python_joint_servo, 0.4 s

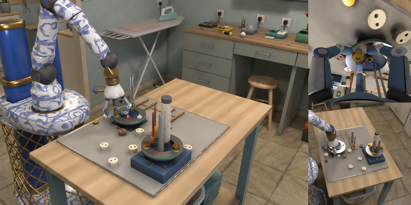R joints -17 11 5 130 -5 32 -55, 396 125 889, 12 1 -99, 15 99 3, 36, tips 0 -26 133, 24 12 133, -22 13 133. Torso joints 486. Base. Camera 1227 -718 1538, -53 72 -45, 80 60 1
arm.servo_j([-0.292, 0.193, 0.092, 2.278, -0.093, 0.562, -0.965])
arm.gripper.move(0.036)
arm.move_thumb(0.000, -0.026, 0.133)
arm.move_index(0.024, 0.012, 0.133)
arm.move_middle(-0.022, 0.013, 0.133)
torso.move(0.486)
base.move(0.000, 0.000, 0.000)

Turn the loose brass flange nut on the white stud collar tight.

arm.servo_j([-0.227, 0.150, 0.076, 2.337, -0.064, 0.542, -1.067])
arm.move_index(0.022, 0.013, 0.133)
arm.move_middle(-0.023, 0.013, 0.133)
